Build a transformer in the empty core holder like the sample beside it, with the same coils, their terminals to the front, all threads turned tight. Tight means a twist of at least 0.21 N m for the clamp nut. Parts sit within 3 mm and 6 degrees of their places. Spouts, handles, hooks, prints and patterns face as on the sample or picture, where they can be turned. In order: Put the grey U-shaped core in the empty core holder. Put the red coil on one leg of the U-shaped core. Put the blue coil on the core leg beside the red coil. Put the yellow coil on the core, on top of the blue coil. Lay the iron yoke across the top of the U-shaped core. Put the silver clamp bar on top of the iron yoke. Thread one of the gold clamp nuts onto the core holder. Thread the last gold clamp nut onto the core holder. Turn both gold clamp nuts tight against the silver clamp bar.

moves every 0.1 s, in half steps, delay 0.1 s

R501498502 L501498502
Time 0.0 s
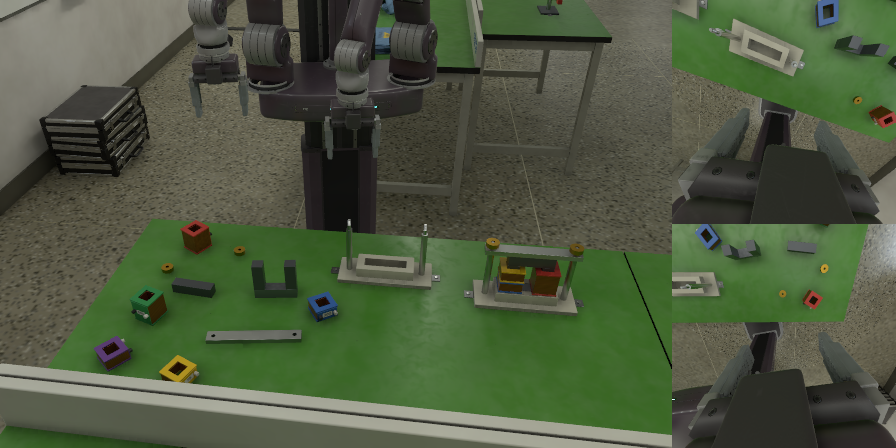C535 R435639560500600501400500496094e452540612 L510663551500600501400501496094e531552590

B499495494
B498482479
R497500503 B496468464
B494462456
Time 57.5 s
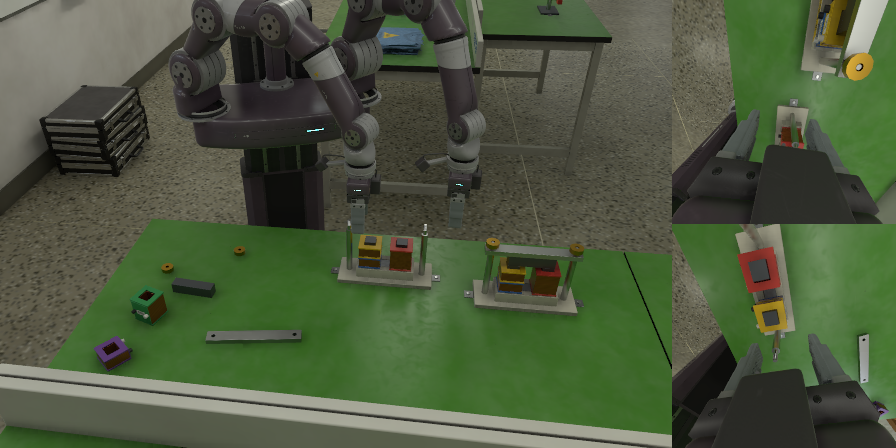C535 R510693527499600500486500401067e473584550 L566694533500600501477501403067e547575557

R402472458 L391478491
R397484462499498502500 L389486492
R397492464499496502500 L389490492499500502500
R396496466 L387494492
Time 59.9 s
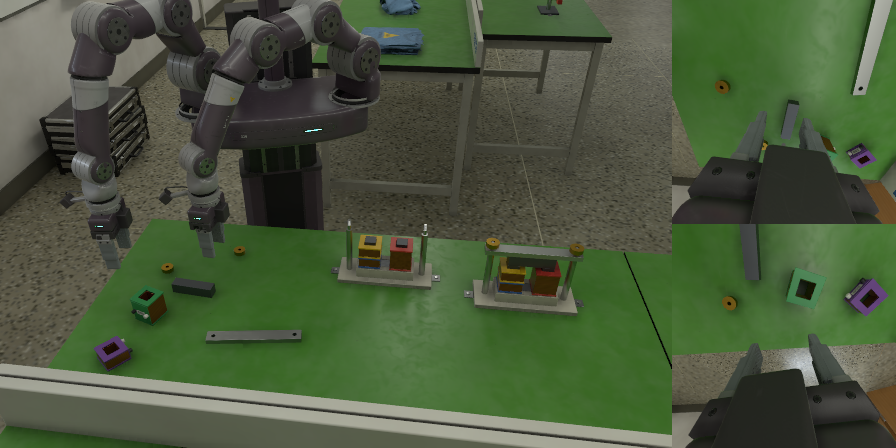C535 R373703511501600500499500400067e390580532 L426707519501600501478501403048e460595550

R405518524501498504500 L428560497
R417518523 L449560498499502504500
R437516519 L471552500
R457516515499498502500 L488542502
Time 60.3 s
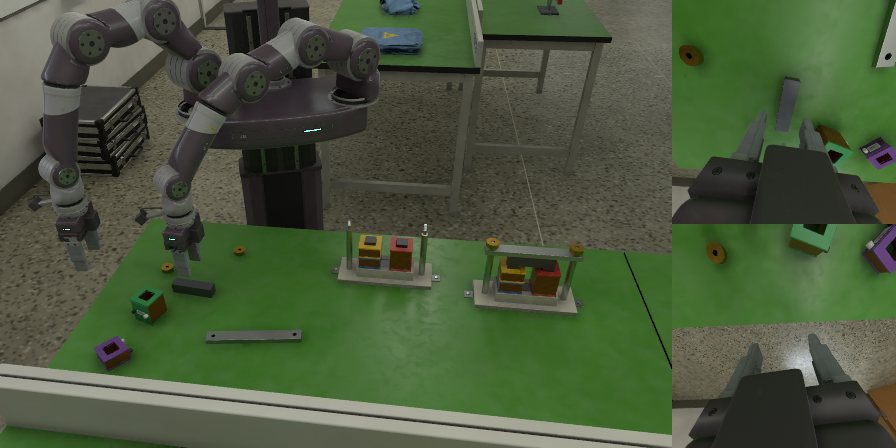C535 R354708515500600501500501400067e377586536 L412720518501600501477501403048e452613550

R472512511 L496528501
L501514502
L501506502
hold
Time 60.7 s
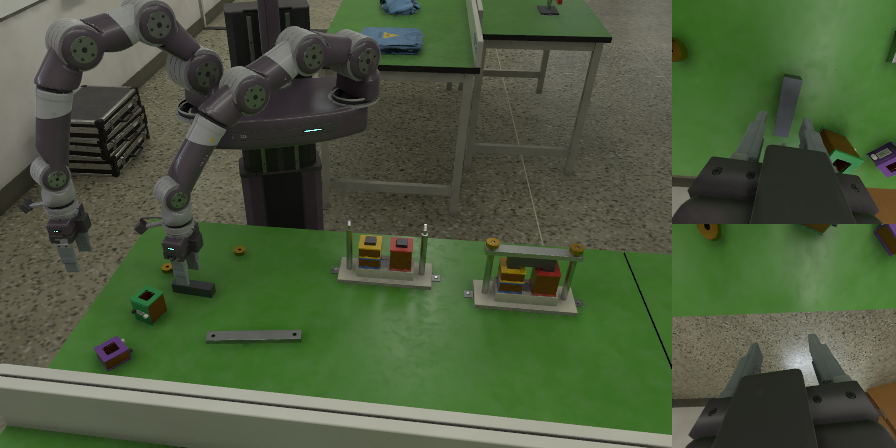C535 R349710516500600500501500400067e372590537 L411726518500600501477501403048e451620550

hold
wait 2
L503498503
R505498503 L507498502
hold
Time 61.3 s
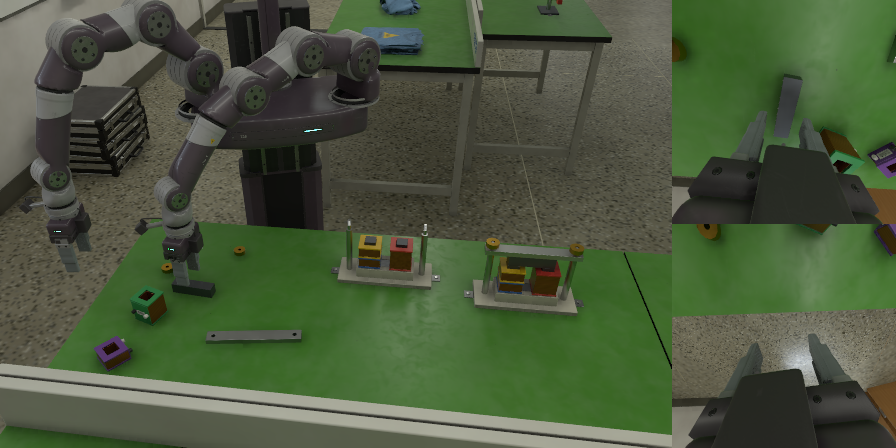C535 R349710516499600500501500400067e372590537 L411726518499600501477501403048e451621550

hold
hold
L506510500499498498500
L511522497
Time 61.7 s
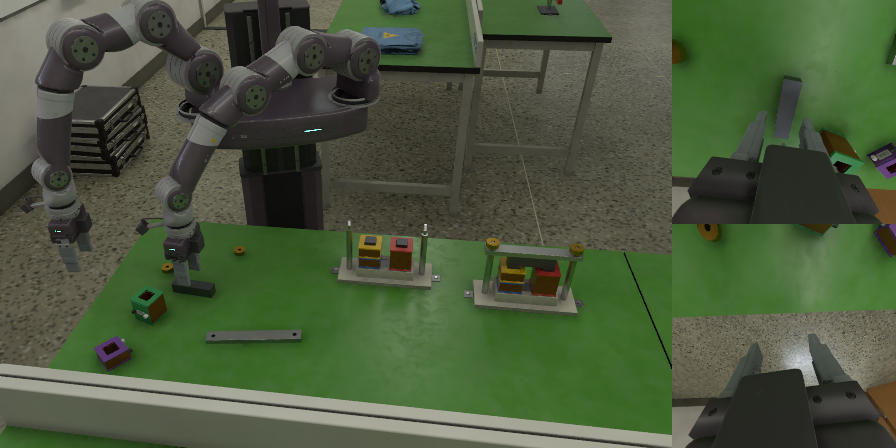C535 R349710516499600500501500400067e372590537 L412726518500600501477501403048e452620550

L511530497
L506532500500500500500
L503528503
L501518502
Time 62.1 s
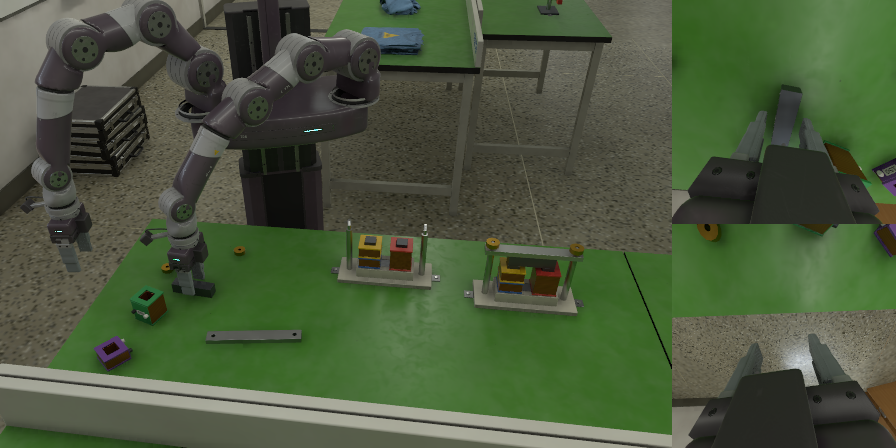C535 R349710516499600500501500400067e372590537 L413733517501600501478501403048e452627549

L503510503
L502502501
hold
L501498502500500500468
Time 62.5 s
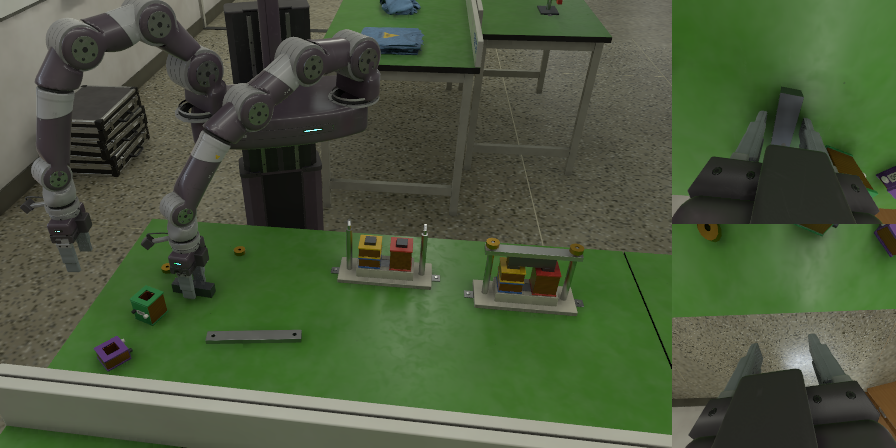C535 R349710516499600500501500400067e372590537 L413735517501600501478501403048e452630549

hold
hold
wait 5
R504498501 L503494503
R521500494 L503478503
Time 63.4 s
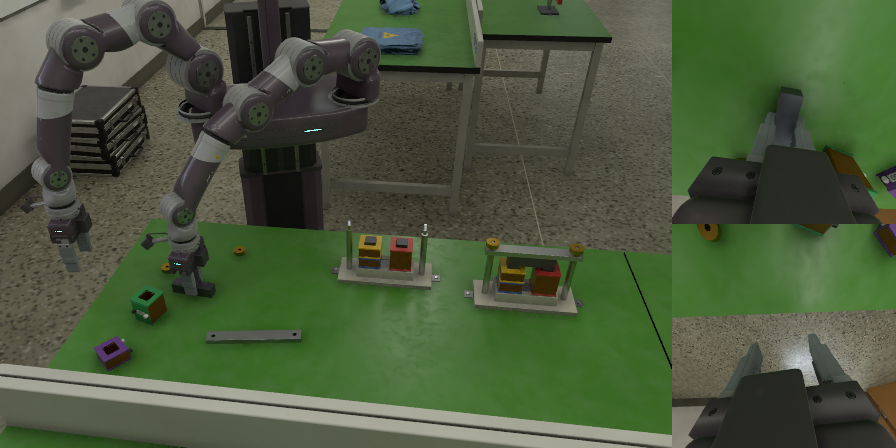C535 R349710516499600500501500400067e372590537 L413735517501600501477501403026e452630549

R543502485e526504488 L507456502
R570504477 L524434503
R591508469 L547418505
R604510463 L569420508500498500500
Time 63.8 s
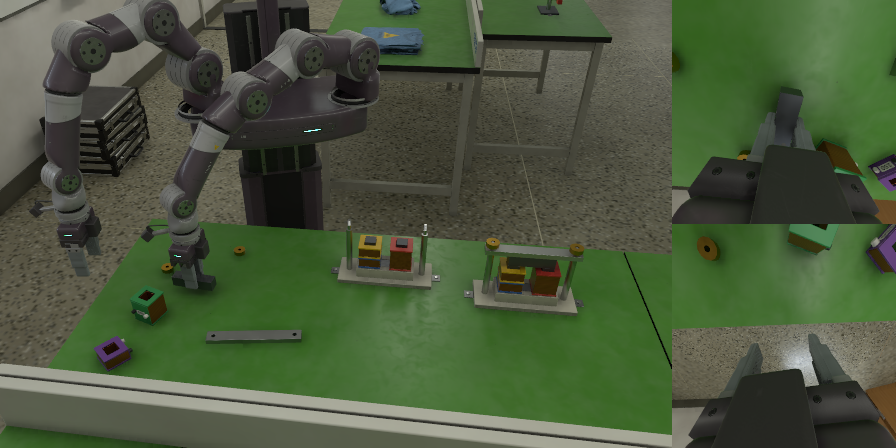C535 R358711513499600500501500400067e378590534 L415728517501600501478501403026e453620549

R607510462 L584432510
R606510462 L592444514501498498500
R604510463 L596452513
R607512462 L600458514499498498500
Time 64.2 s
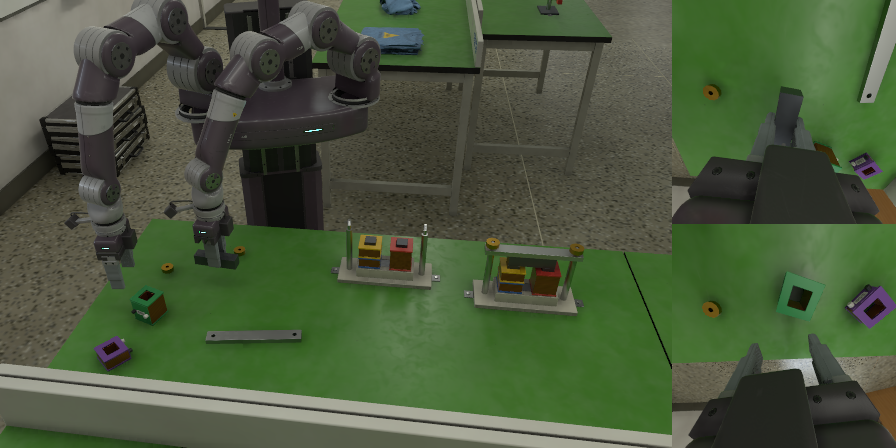C535 R380714504498600501501501400067e392591526 L432713519500600501479501402026e461599548

R607512462499500498483 L602462513
R606510462 L602464513502498499500
R605510460 L602464513502496499500
R607512460 L602466513
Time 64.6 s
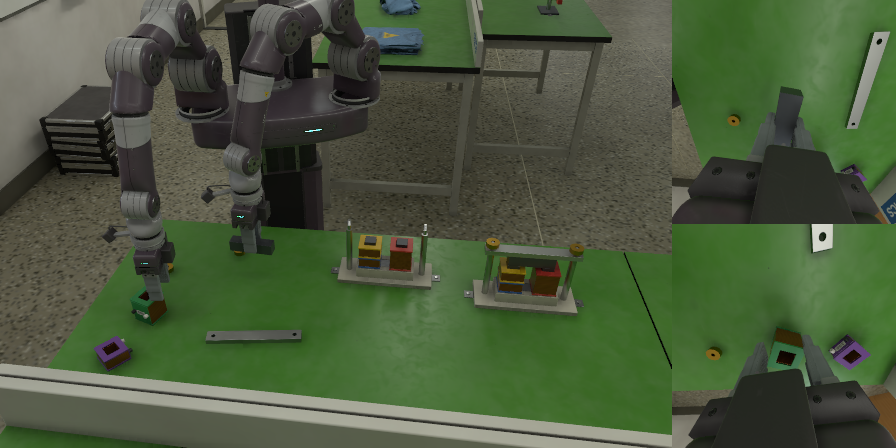C535 R402716496498600501501501400050e408594519 L454706522500600501480501402026e473586548

R607514462 L603466515499498498500
R606514462 L603466515
R604516463 L602464513499498498500
R602520463499502496500 L602466513
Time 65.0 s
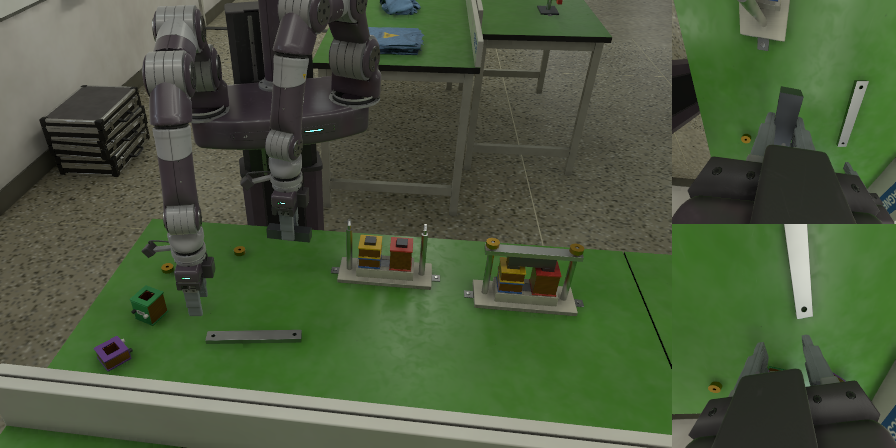C535 R425720486498600501501501400050e424599515 L476699525500600501482501402026e487576549

R598522464 L602466513501498498500
R585524470e531526493 L603466515e569474521
R566524476e539544497 L603468515499498498500e538486514
R543524483 L605476515499496498500
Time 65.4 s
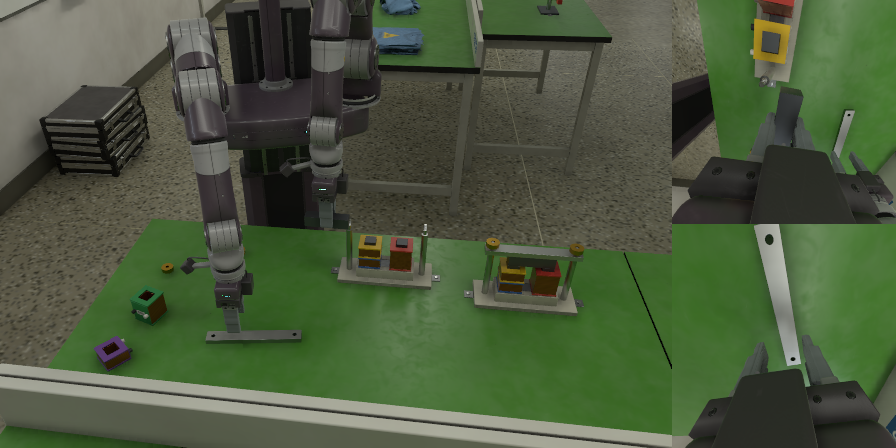C535 R445725479499600501500501400050e437608513 L498692527500600501483501401026e502569552

R524520491 L607484514
R510516497 L598504514
R502508499 L588524513499498498500
L563542508
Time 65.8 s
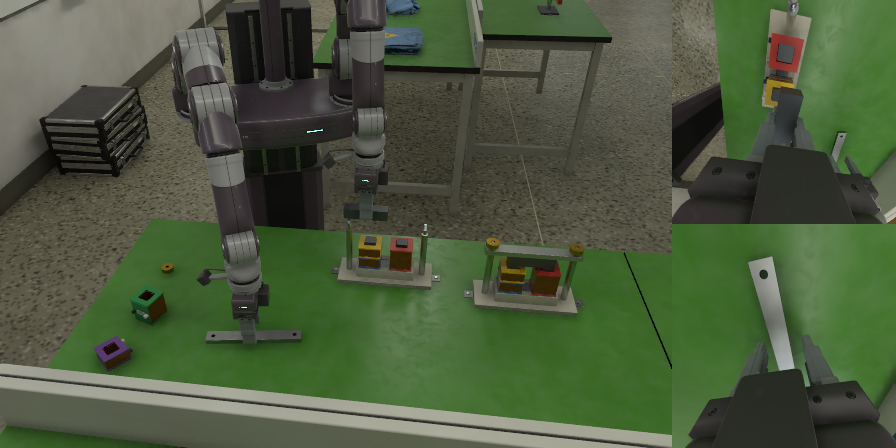C535 R452730476499600501500501400050e441614513 L520690530499600501485501401026e517567553

L537550504
L516542504
L503528503
L499516502500500500500
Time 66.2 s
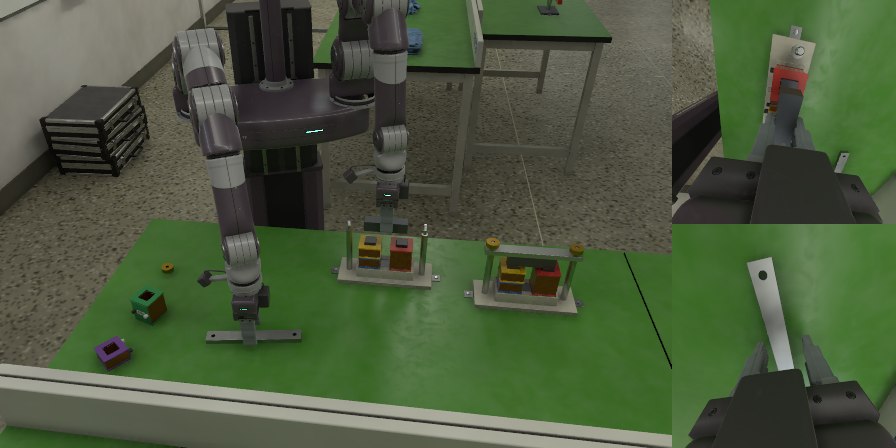C535 R452730476499600501500501400050e441615513 L529701532500600501486501401026e524575548

L501510502
L501504502
L498500501
L499498502
